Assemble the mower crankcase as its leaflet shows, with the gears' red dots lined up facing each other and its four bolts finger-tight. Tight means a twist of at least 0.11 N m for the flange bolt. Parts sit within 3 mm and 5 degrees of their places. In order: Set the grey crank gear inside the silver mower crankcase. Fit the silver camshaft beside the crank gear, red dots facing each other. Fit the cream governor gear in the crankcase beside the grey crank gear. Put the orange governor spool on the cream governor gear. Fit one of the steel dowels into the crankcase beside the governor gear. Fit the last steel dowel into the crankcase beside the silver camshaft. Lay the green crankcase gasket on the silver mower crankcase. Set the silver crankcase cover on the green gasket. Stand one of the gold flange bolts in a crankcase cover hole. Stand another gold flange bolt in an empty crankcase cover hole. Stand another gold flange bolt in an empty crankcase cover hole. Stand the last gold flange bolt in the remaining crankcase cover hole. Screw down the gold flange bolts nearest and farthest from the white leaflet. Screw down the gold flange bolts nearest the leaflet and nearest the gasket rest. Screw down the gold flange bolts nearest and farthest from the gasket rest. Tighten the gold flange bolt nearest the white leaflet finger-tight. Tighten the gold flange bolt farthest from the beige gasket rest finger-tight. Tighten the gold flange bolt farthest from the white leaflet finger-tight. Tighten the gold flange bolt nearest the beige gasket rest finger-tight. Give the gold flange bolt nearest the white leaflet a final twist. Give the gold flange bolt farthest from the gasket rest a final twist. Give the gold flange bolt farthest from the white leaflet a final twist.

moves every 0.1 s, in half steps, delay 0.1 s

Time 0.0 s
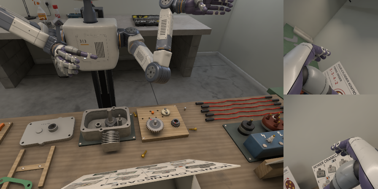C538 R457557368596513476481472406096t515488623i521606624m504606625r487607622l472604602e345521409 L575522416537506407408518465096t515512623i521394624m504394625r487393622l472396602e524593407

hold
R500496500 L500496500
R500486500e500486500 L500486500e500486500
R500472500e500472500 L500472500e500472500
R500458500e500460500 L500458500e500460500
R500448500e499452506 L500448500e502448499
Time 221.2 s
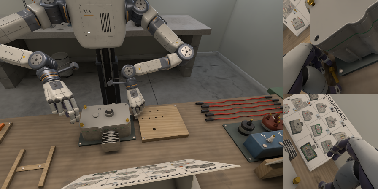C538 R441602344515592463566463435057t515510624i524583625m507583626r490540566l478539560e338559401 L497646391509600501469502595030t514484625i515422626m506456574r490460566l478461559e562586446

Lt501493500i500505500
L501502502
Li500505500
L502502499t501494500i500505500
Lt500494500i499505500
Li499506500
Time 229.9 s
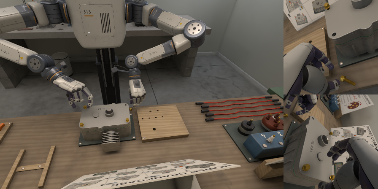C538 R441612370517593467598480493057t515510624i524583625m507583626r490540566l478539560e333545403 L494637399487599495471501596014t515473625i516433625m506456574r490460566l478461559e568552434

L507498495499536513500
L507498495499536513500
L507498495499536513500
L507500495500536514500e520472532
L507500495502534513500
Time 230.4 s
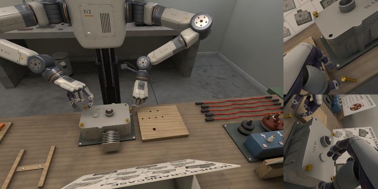C538 R441612370517593468598480494057t515510624i524583625m507583626r490540566l478539560e333545403 L495637398476597500502500600014t515473625i516433625m506456574r490460566l478461559e576546445

L505498494502534513500
L505500494504536512500
L505498494504536512500
L503498493505536514500
L503500493505530511500
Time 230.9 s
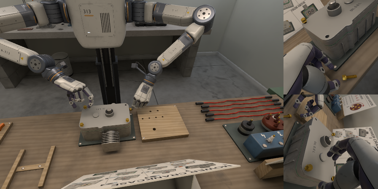C538 R441612370517593468598480493057t515510624i524583625m507583626r490540566l478539560e333545403 L496637397467594512533500595014t515473625i516433625m506456574r490460566l478461559e576538445

L504500495503522508500
L501498494500516507500
L499496496500514507500
L502500499503514505500e496494491
hold
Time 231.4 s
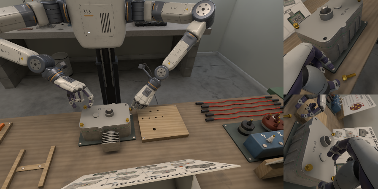C538 R441612370517593468598480493057t515510624i524583625m507583626r490540566l478539560e333545403 L497636396463591519548501588014t515473625i516433625m506456574r490460566l478461559e574535441

hold
L501502502502502499500
hold
hold
hold
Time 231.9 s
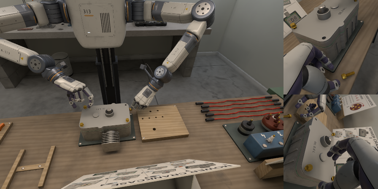C538 R441612370517593468598480493057t515510624i524583625m507583626r490540566l478539560e333545403 L497637397464591522552500586014t515473625i516433625m506456574r490460566l478461559e573535440

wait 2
Le503508505
hold
Le507510510
hold
Le507510510
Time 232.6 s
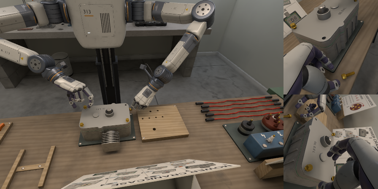C538 R441612370517593468598480493057t515510624i524583625m507583626r490540566l478539560e333545403 L497637397464591522552500586014t515473625i516433625m506456574r490460566l478461559e574536441

hold
hold
hold
L500498500491494501500
L500500503483488504500
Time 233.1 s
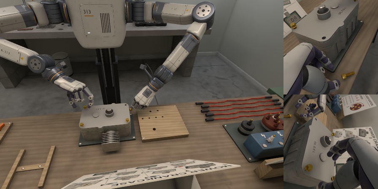C538 R441612370517593468598480493057t515510624i524583625m507583626r490540566l478539560e333545403 L497637397464591522551500586014t515473625i516433625m506456574r490460566l478461559e575537443

L502500506477484506500e514510524
L502500506479484505500e517524532
L502500503487490502500
hold
hold
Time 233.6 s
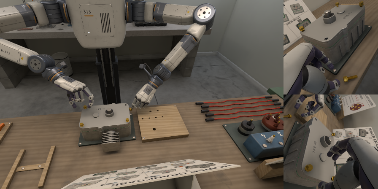C538 R441612370517593468598480493057t515510624i524583625m507583626r490540566l478539560e333545403 L497637397459591504542514590014t515473625i516433625m506456574r490460566l478461559e577540448

R499500498
hold
Le505504507
Le506514513
Re502494499 Le509524520
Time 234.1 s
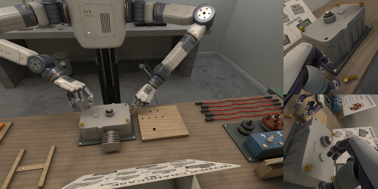C538 R441612370517593468598480493057t515510624i524583625m507583626r490540566l478539560e333545403 L497636397459591504541515590014t515473625i516433625m506456574r490460566l478461559e578541449

Le512520524
Le507522520
hold
Le506514515
Le505520518
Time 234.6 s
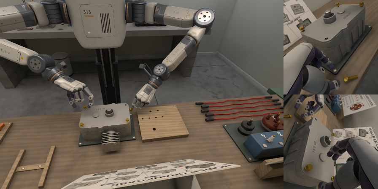C538 R441612370517593468598480493057t515510624i524583625m507583626r490540566l478539560e333545403 L497636397459591504542515590014t515473625i516433625m506456574r490460566l478461559e580545453

hold
Le503518515
hold
Le504518517
Le503516515
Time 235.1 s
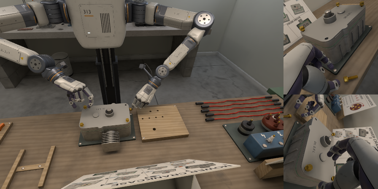C538 R441612370517593468598480493057t515510624i524583625m507583626r490540566l478539560e333545403 L497637397459591504541515590014t515473625i516433625m506456574r490460566l478461559e581549457

Le505520521
Le503520518
Le501526519
Le503524522
Le501530526
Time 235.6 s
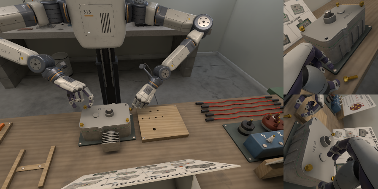C538 R441612370517593468598480493057t515510624i524583625m507583626r490540566l478539560e333544403 L497637397459591504541515590014t515473625i516433625m506456574r490460566l478461559e582555462

Le501534529
Le500534527
hold
hold
hold
